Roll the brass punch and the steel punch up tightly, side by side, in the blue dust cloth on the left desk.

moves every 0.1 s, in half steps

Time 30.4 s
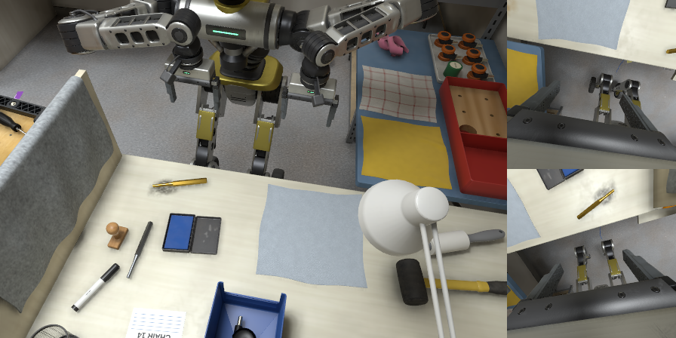C551 R466659430500600500402500521110e399621448 L540666426500600500402500521110e601603464

hold
R500494500 L500494500
R500482500e500482500 L500482500e500482500
R500464500e500464500 L500464500e500464500
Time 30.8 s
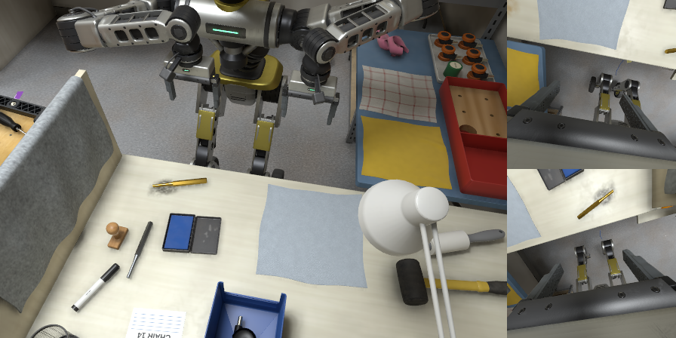C551 R466656430500600500402500521110e399620448 L540663425500600500402500521110e601602464

R500452500e500454500 L500452500e500454500
R500448500e501452502 L500448500e499454503
R500454500e500456500 L500454500e499458503
R500462500e500462500 L500462500e500460500
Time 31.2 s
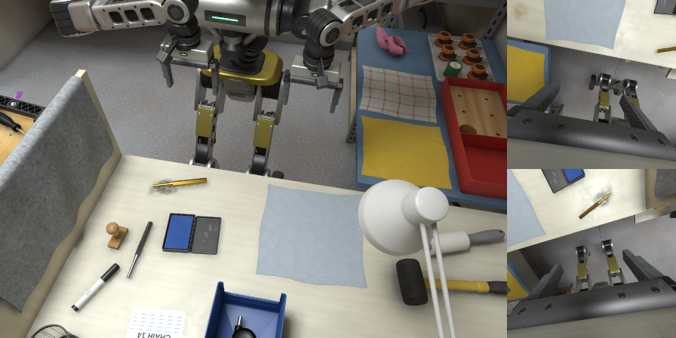C551 R466645430500600500402500521110e399609448 L540653426500600500402500521110e601592464

R500466500e499464498 L500466500e501462497
R500476500e497470499 L500476500e500466496
hold
hold
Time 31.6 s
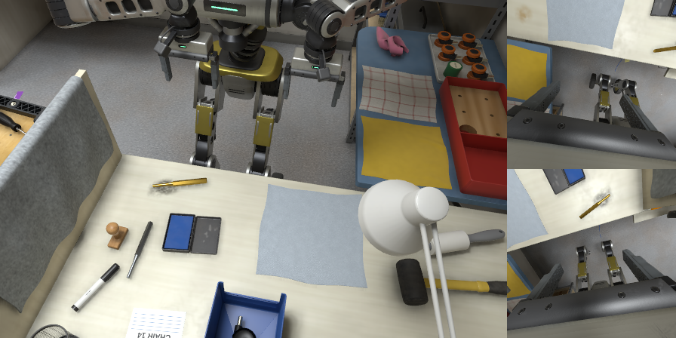C551 R466641430500600500402500521110e398604448 L540649426500600500402500521110e601585464

hold
hold
hold
hold
L502500499500498500500
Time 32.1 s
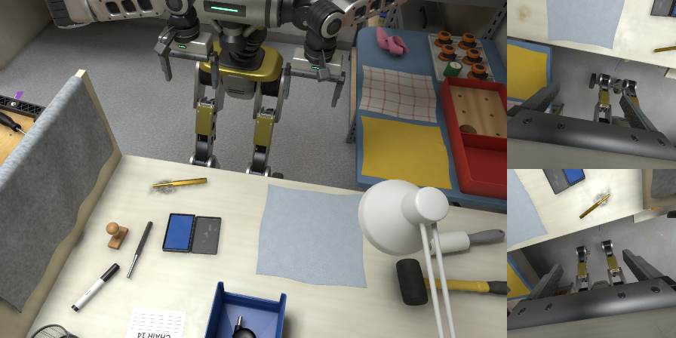C551 R466641430500600500402500521110e398604448 L540649426500600500402500521110e601585464

L507500496499492503500
L511502492500484504500
L515504490501476506500
L518506488502470508500
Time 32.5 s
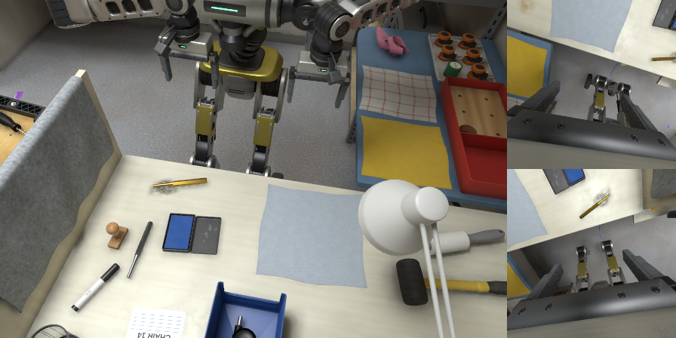C551 R466641430500600500402500521110e399604448 L543649424497600500401497510110e603589465

L522508486503466510500
L526512486504460512500
L528518485507454512500
L526524484509450513500
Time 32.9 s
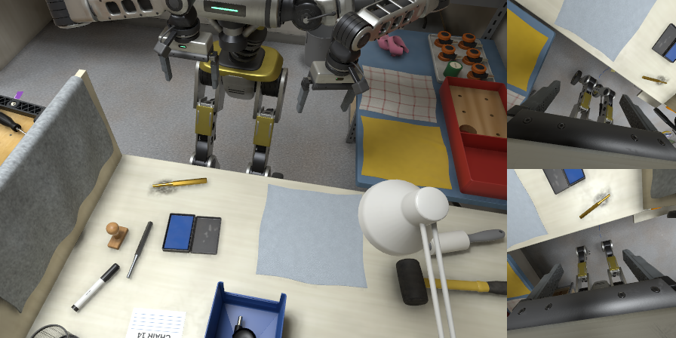C551 R466641430500600500402500521110e398604448 L548652421488599501403488480110e609599468

L523530483512448514500
L518536486515446515500
L512544484517446516500
L502552483520446516500e509596495
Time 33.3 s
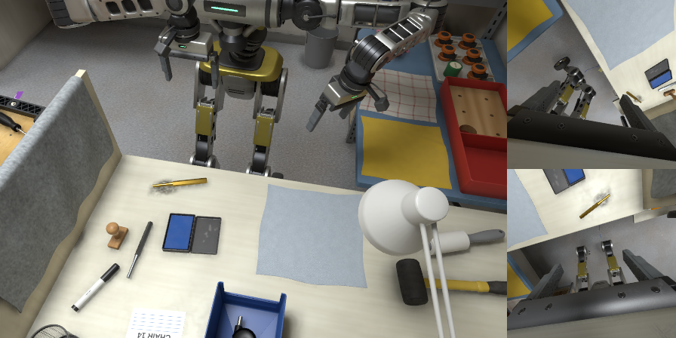C551 R466641430500600500402500521110e398604448 L552661417473596505424483438110e613614469

L491558482525448516500e500600487
L481564481526450515500
L464564476527454513500
R500500500 L451570476530458509500
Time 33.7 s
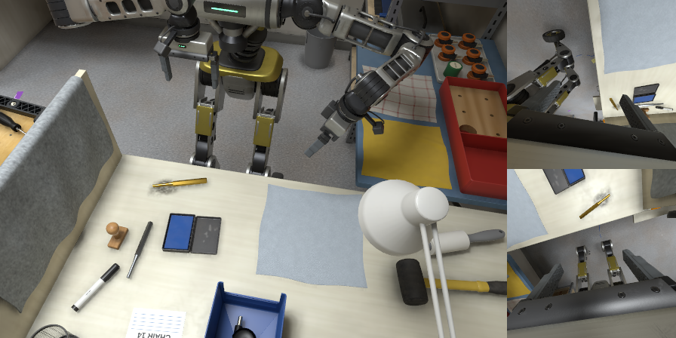C551 R466641430500600500402500521110e399604448 L546675413460591513453492412110e611636465

L437570475530462505500
L424566477530466502500
L410562480529470498500
L398556484527476495500
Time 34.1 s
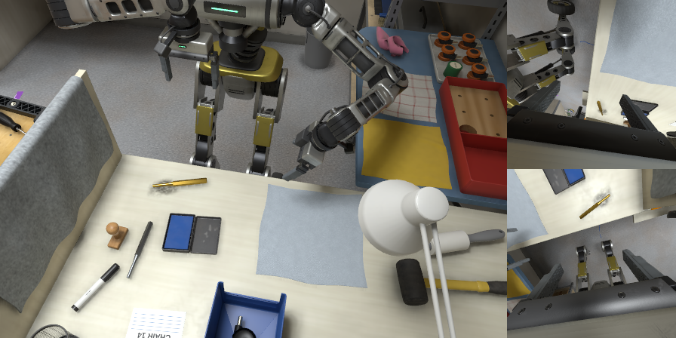C551 R466641430500600500402500521110e399604448 L531688408455587521474510404110e598655453

L391550490524480490500e418548439
L386542495521484484500e412534438
L385534498517486482500e406526439
L387528501511488478500e404518443
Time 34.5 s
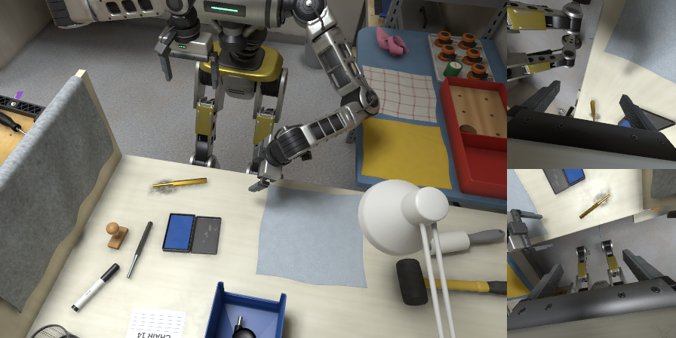C551 R466641430500600500402500521110e399604448 L504698407463587531490530405110e579664440

L391520504506490477500e403508450
L396514505500490475500e403500454
L403510504494492476500e406492459
L411506502490492476500e410486467
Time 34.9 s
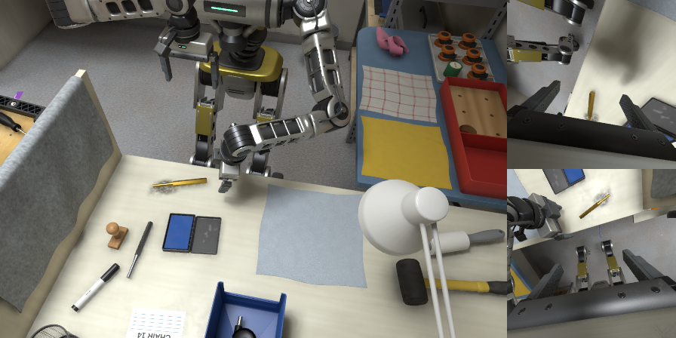C551 R466641430500600500402500521110e399604448 L484701408476593530501531405110e557664429

L419502500486492478500e415480473
L427500498483492482500e421478479
L436498498482494483500e429478486
L443496499481494485500e435478489
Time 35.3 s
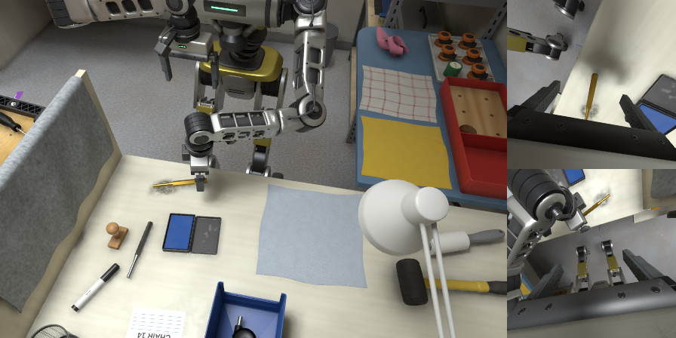C551 R466641430500600500402500521110e399604448 L466701408491598516511517402110e539659424

L451494497482494487500
L459492495483496489500
L467492497485496492500
L474494498488496495500
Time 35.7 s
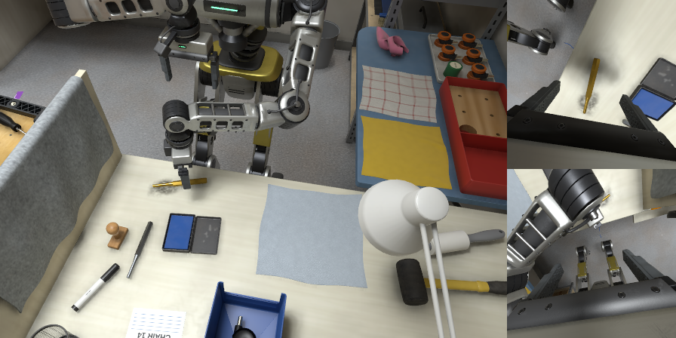C551 R466641430500600500402500521110e399604448 L458700407498600504515504401110e528655423

L481496499491498496500
L487496498
L496498500497500499500
L498500501
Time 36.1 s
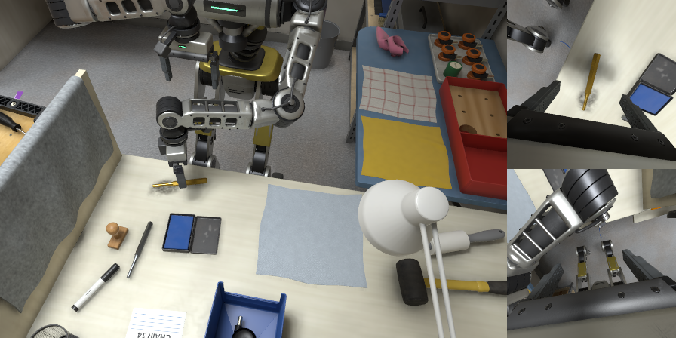C551 R466641430500600500402500521110e399604448 L456699406500600500516500401110e525654423

hold
hold
L503516501501500502460
L503536501501500502460
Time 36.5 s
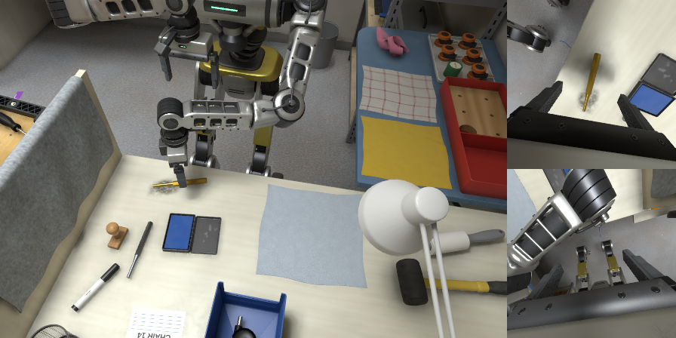C551 R466641430500600500402500521110e399604448 L456701407500600500516500401102e525655424

L504558500500500500460
L503568501500498500467
L504564503
L501550502500500500500
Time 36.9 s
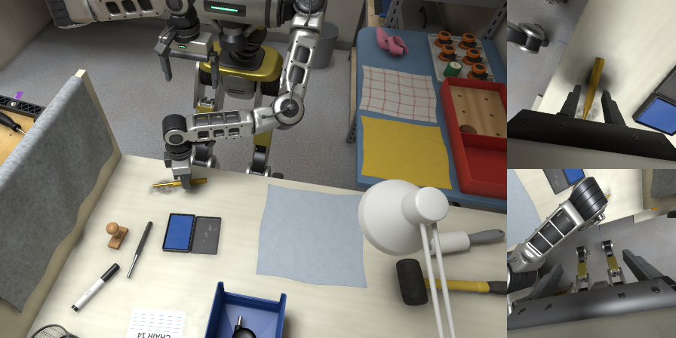C551 R466641430500600500402500521110e399604448 L457715407500600500517500401038e526660426

L500530500
L500516500
hold
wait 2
L500506500500500500462
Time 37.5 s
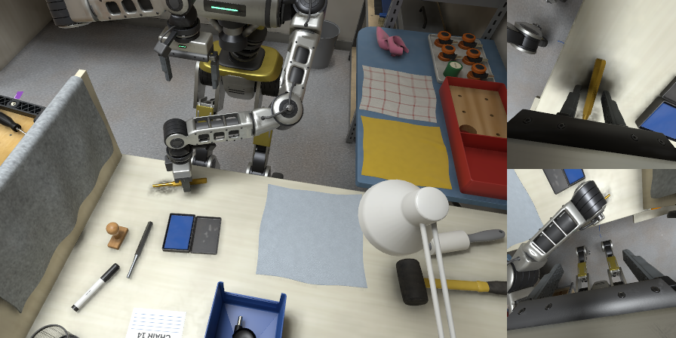C551 R466641431500600500402500521110e399604448 L456718407500600500516500401038e526661427

hold
hold
hold
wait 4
L501498502
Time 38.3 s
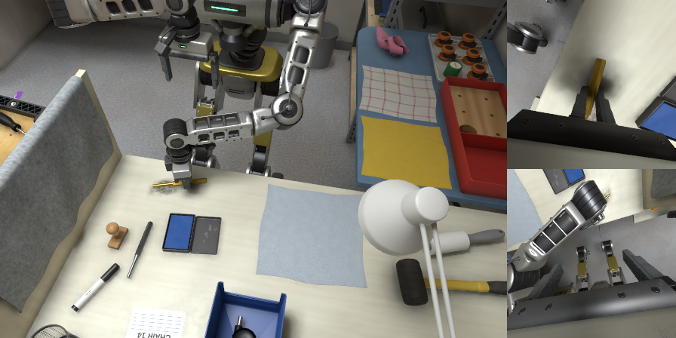C551 R466641431500600500402500521110e399604448 L456718407500600500516500401016e526661427

L503488501
L511468499
L522448495500502500500
L544438490500504500500
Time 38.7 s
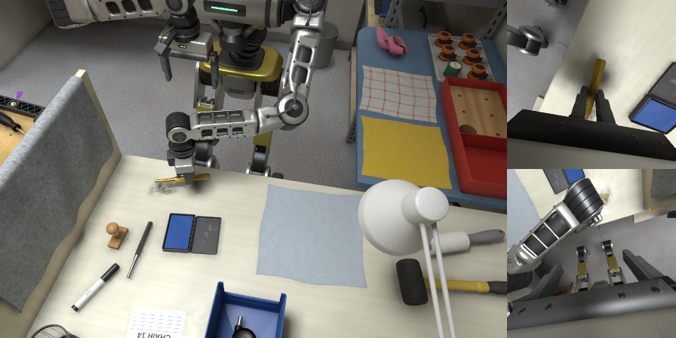C551 R466641430500600500402500521110e399604448 L460710406500600500515500401016e529659425

L565436486500506500500
L587448485502508499500
L603462481502508499500
L616478479502508499500
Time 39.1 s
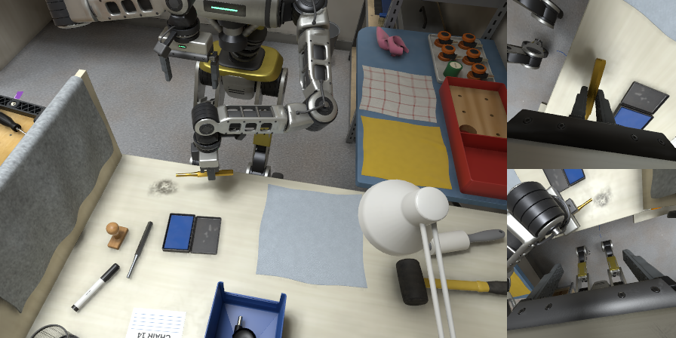C551 R466641430500600500402500521110e398604448 L480700403500600500510500400016e546655422

L622490478500510500500
L625498479500510500500
L624500477500510500500e604490533
L624500477502510499500
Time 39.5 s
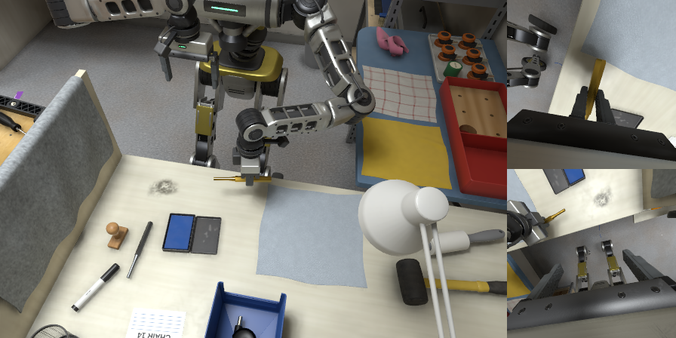C551 R466641430500600500402500521110e398604448 L507700398499600500502500400016e570652427

L625500479502510499500
L624500477500510500500
L622506478500510500500
L618516478499510498500
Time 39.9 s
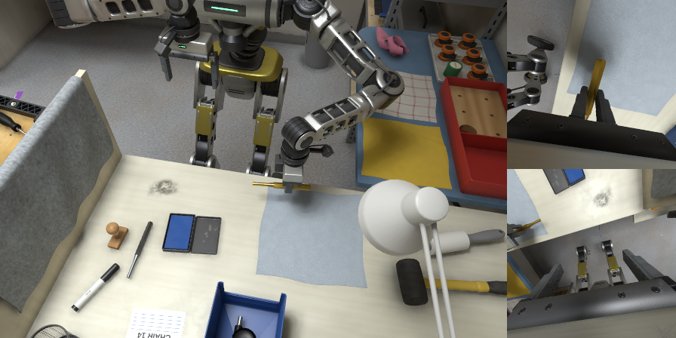C551 R466641430500600500402500521110e398604448 L534701393499600501494500400016e588647437

L608530481499508498500
L591540483500506500500
L573542488500506500500
L550536492
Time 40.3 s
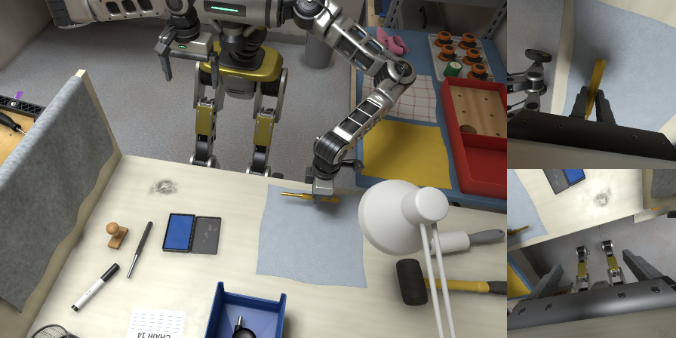C551 R466641430500600500402500521110e399604448 L552709390500600500489500401016e597644445

L529524496499502498500
L514512497
hold
hold
L498498501
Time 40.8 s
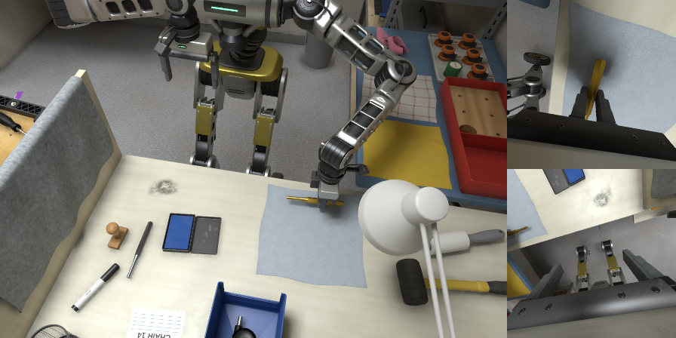C551 R466641430500600500402500521110e399604448 L555712389500600500489500401016e598644446

hold
L498500501
L496504500
L494514501
L498524501
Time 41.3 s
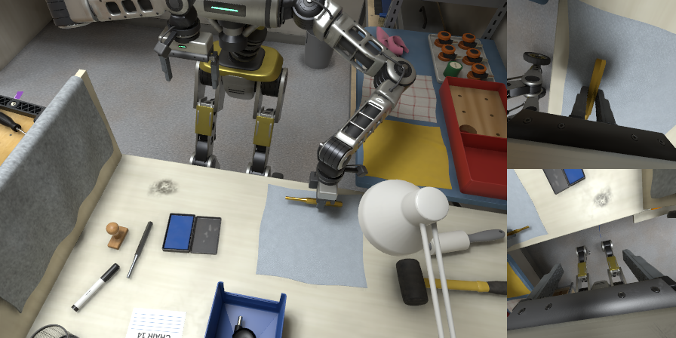C551 R466641430500600500402500521110e399604448 L554713389500600500489500401016e597645446

L501522502
L500514500
L500506500
L500502500
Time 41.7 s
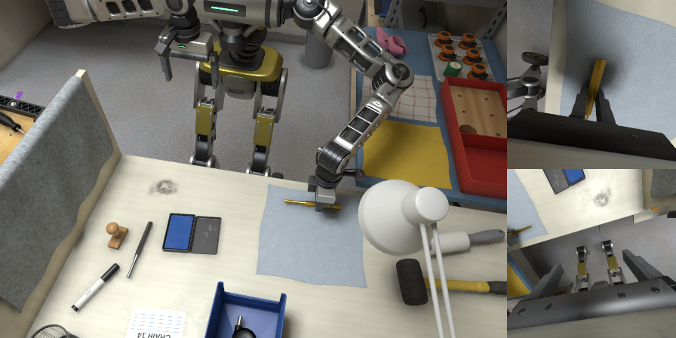C551 R466641430500600500402500521110e399604448 L554717390500600500489500401016e597647446

hold
hold
L498500501501500502510
L498500501501500502507
L500498500500500500500
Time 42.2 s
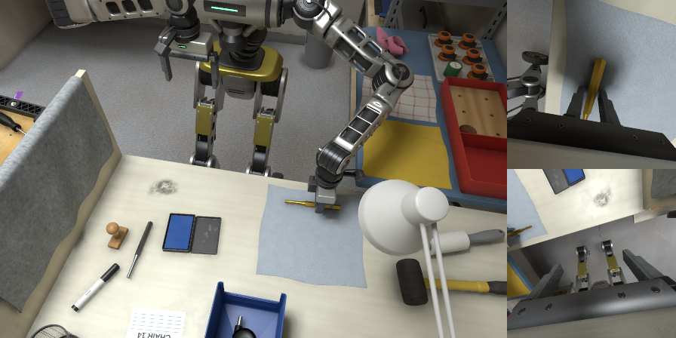C551 R466641430500600500402500521110e399604448 L554717390499600500489500401026e597647446

hold
hold
hold
L500492500
L497482499500498500500
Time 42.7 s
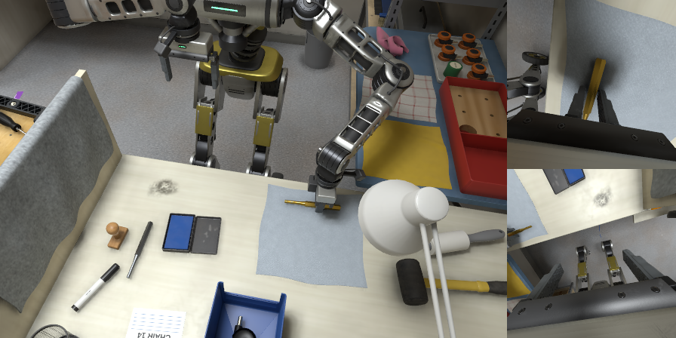C551 R466641430500600500402500521110e399604448 L554717390500600500489500401023e597646446

L486464494499492503500
L471448488500484504500
L449440482499470507500
L429442472499458512500
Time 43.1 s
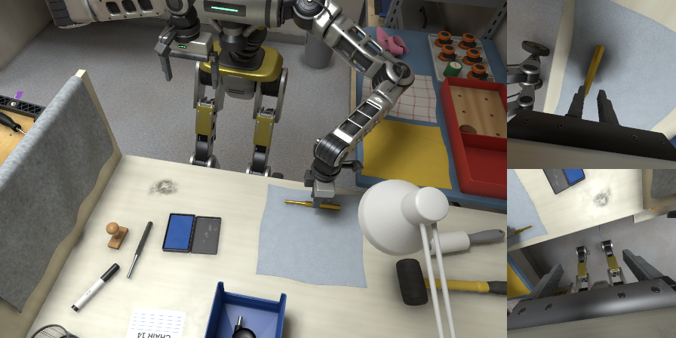C551 R466641430500600500402500521110e399604448 L550708388497600500498500400023e595645443

L410454464499448514500
L396468458497440515500
L390484455493436517500
L387494454491434516500
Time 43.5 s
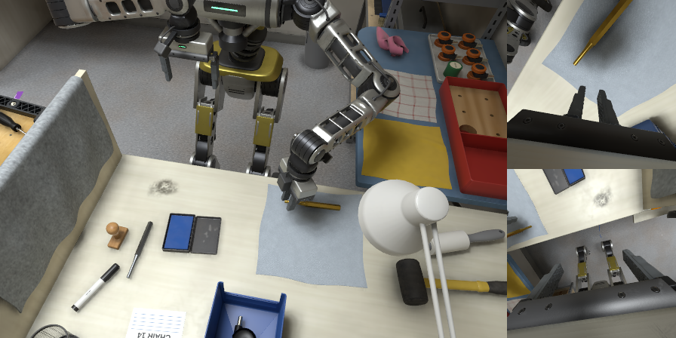C551 R466641430500600500402500521110e399604448 L529699380488599495538500407023e584649434

L386498456490434515500
L385496455487434514500
L387496454486434512500
L387498454485432510500
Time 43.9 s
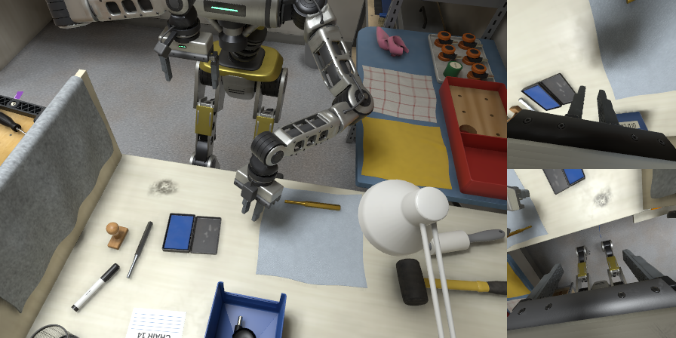C551 R466641430500600500402500521110e399604448 L501698368484596477581500441023e566654426

L388500455482432509500
L388498455481434508500
L400496461484442504500
L416498465485450501500
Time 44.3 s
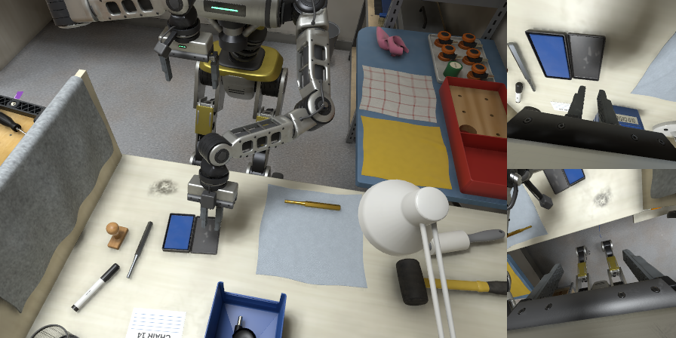C551 R466641430500600500402500521110e399604448 L478698359494592460599500485023e540654421

L441500475488462499500e413478499
L463500486493476499500e444474498
L484498491e477482499
L496500497498498501500
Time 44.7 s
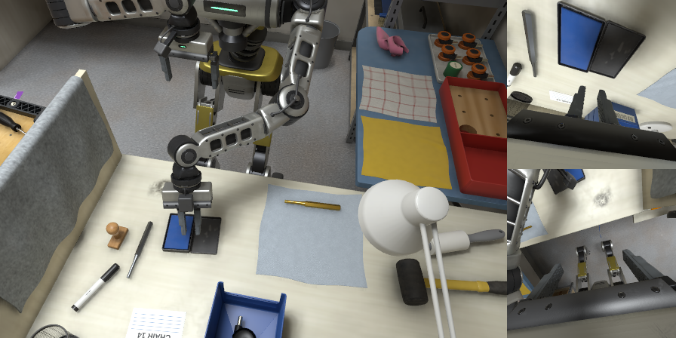C551 R466641430500600500402500521110e399604448 L468697356502589455600500505023e527649421

hold
L502502499500500500500
hold
hold
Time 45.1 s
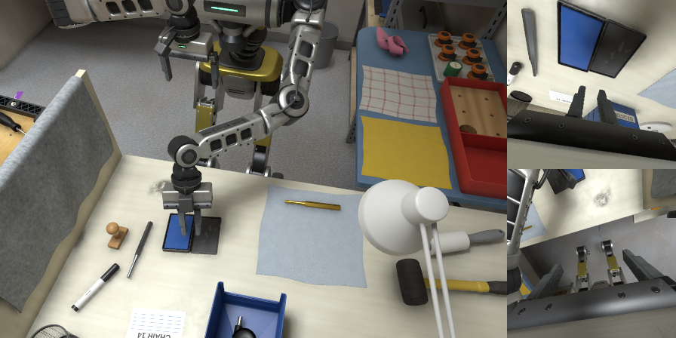C551 R466641430500600500402500521110e399604448 L468698355502589455600500505023e527650421

B500500499
B502500489
B507500472
L496500502 B511500455
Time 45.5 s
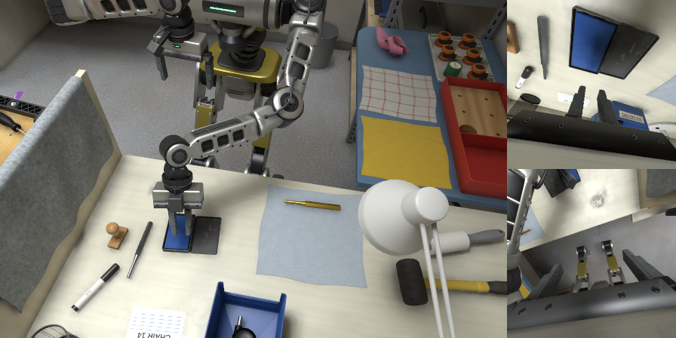C551 R463641430500600500403500525110e396604451 L463697355500589454600500501023e523650419

B513499446
R498500501 L498500501 B512499446
B510499456
B506500472
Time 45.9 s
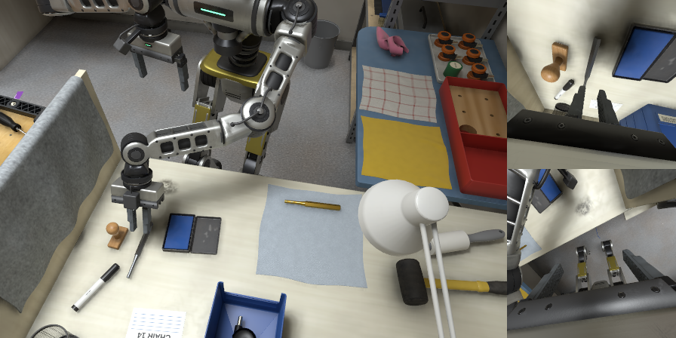C551 R448641431500600500408500540110e386604461 L435697357493589455599500485023e506649410

hold
L504500498
hold
L500500500
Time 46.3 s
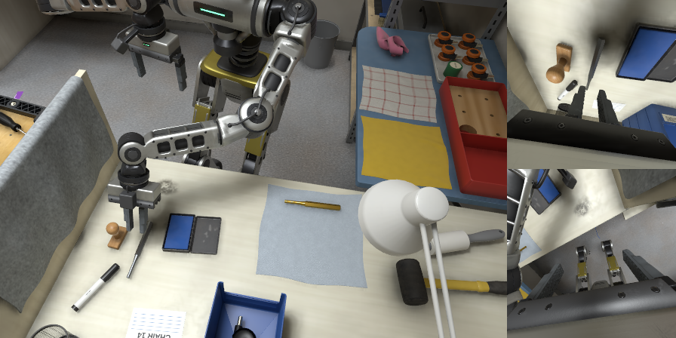C551 R448641431500600500409500541110e385604462 L434698357493589455599500484023e505649409

hold
R502500499
hold
hold
hold
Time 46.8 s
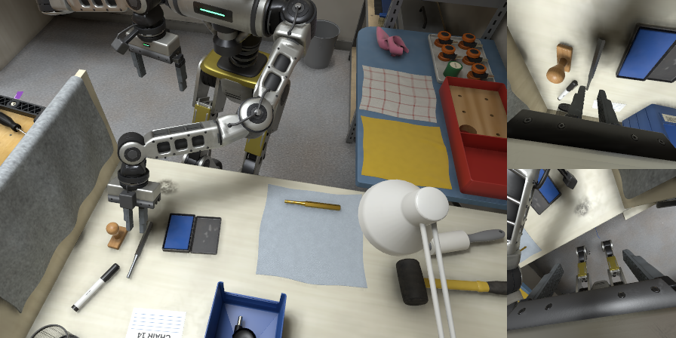C551 R448641431500600500409500541110e385604462 L434697357493589455599500484023e505650409

L500516500500500500515
L498536501500502500500
L499558503
L499568503500502500500e493512508
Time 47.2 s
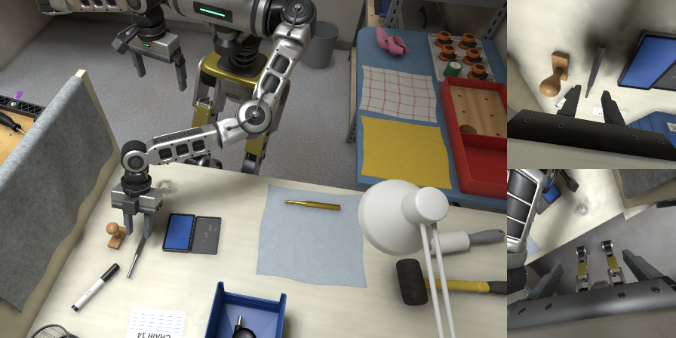C551 R448641431500600500409500541110e385604462 L434707357492589455599500483038e504652410

L501564502500502500500
L499546498
L498530501
L500516500
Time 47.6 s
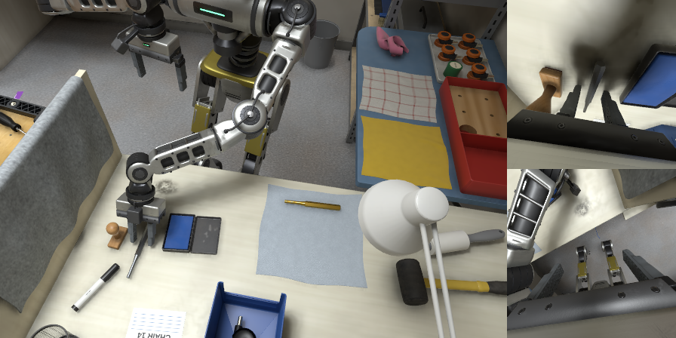C551 R448641431500600500409500541110e385604462 L434716357492589455598500483038e502654412

hold
L500502500
hold
hold
L500500500500500500462
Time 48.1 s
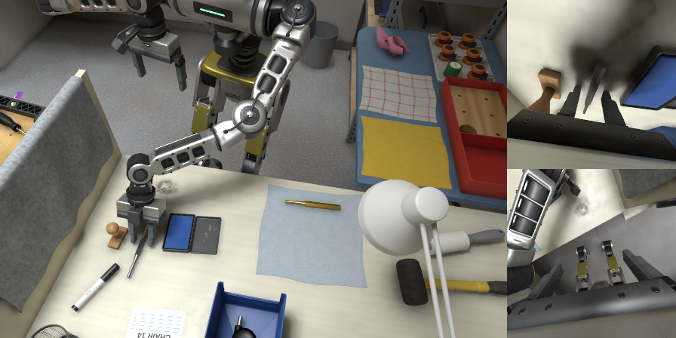C551 R448641431500600500409500541110e385604462 L434716357492589455598500483037e502654413

hold
hold
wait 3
L501492502
L504484503500502500500
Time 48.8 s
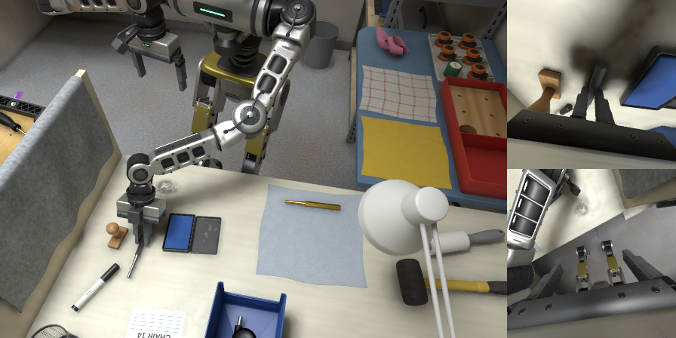C551 R448641431500600500409500541110e385604462 L434716357492589455598500482014e502654412

L507470505500510500500
L513458511500520500500
L524450519500534500500
L533446528500546500500
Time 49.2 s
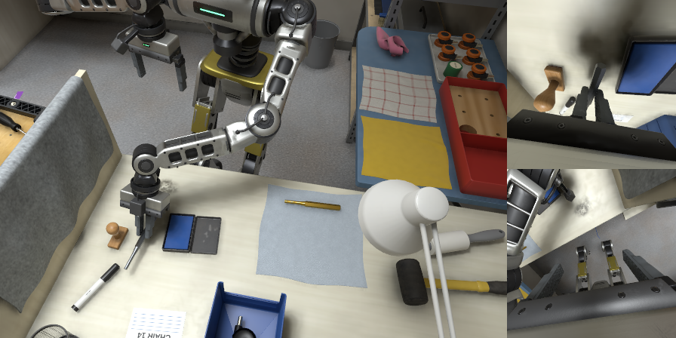C551 R448641431500600500409500541110e385604462 L437708360485589457595500468014e513653408

L542454536500556500500
L546464539500562500500
L547478541502566499500
L547486541502566499500
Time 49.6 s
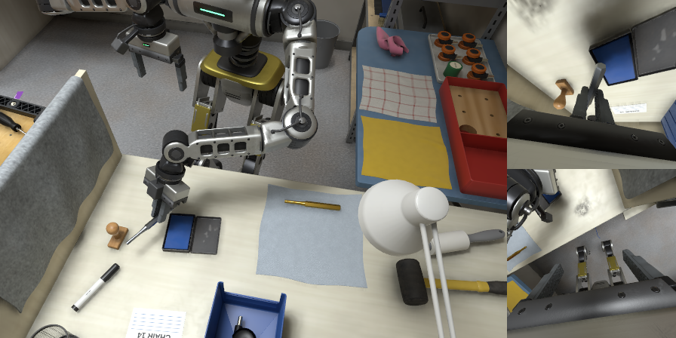C551 R448641431500600500409500541110e385604462 L445700367470589465576500435014e534651404

L547494541500566500500
L547498541500566500500
L547500541501566502500
L546500539501566502500
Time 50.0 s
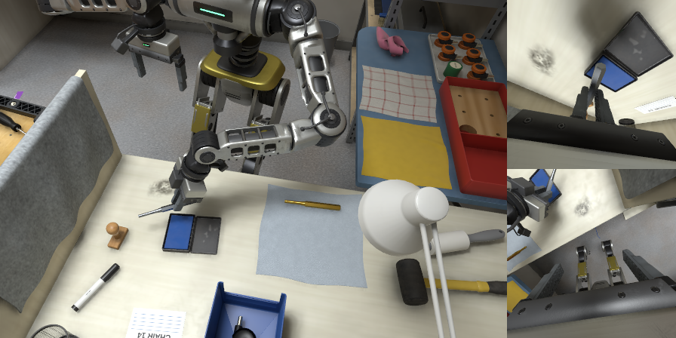C551 R448641431500600500409500541110e385604462 L455699376458589483536499407014e550649405

L546500539500566500500
L545500542500566500500
L547504541502566499500
L547508541500566500500
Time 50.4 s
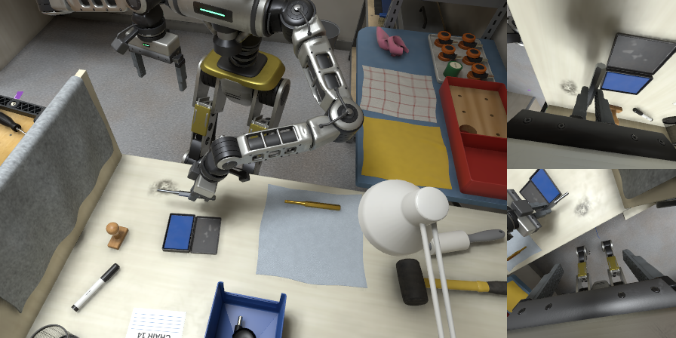C551 R448641431500600500409500541110e385604462 L467699386455589509481500402014e559647407

L546512539500566500500
L546518539500564500500
L541522535500556500500
L536522529500546500500
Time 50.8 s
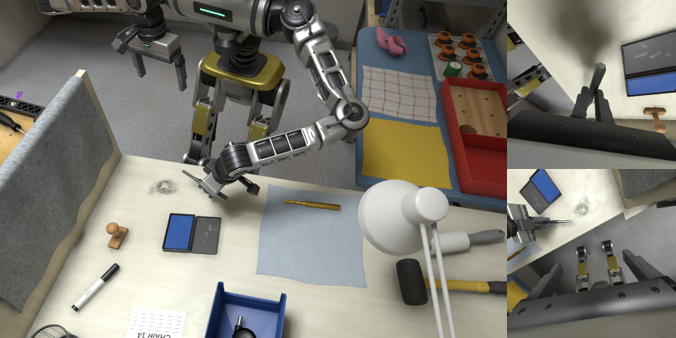C551 R448641431500600500409500541110e385604462 L475702393462589526443500418014e562648408

L525516521500534500500
L514510513500522500500
L506504506499510498500
hold
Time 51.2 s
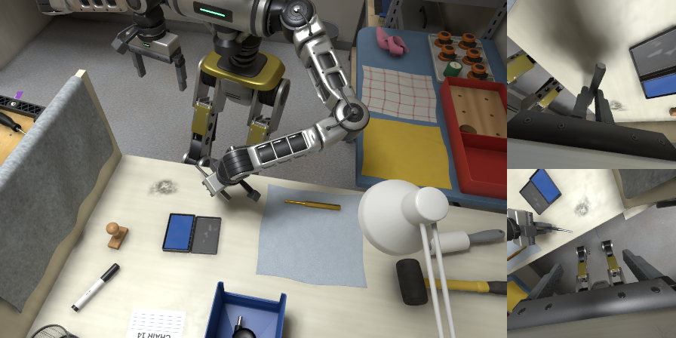C551 R448641431500600500409500541110e385604462 L480706397470589534426500433014e562648409

L499498498500500500500
hold
hold
B500500501
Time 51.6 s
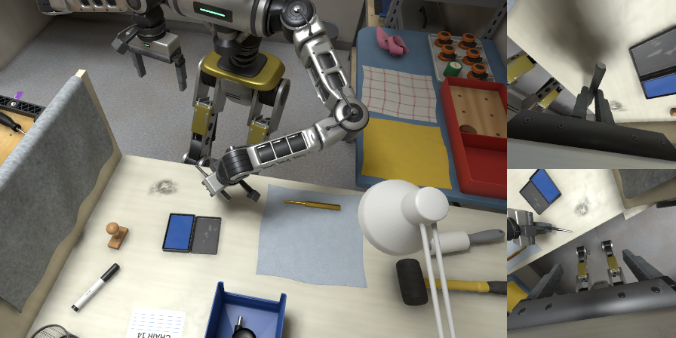C551 R448641431500600500409500541110e385604462 L480705397470589534426500433014e562648409

B502500506
B506500516
B511500529
L502500499 B515501541
